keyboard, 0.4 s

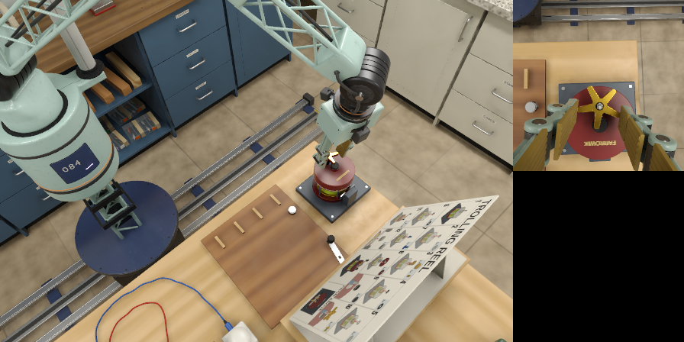R 145 886 625, -9 98 15, 86 0 51, 58. Camera 1056, -6 83 55, 100 7 0

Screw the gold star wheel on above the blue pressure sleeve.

> z11
